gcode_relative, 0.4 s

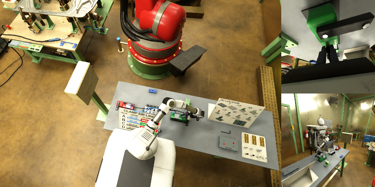R 585 -344 77, 3 55 -83, -100 5 0, 14. Base. Camera 104 -23 1615, 38 10 -92, 21 -98 -2

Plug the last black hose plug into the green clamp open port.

G91 G1 X0.2 Y-0.3 Z-7.8 A0.0 B0.0 C0.0 S0.0
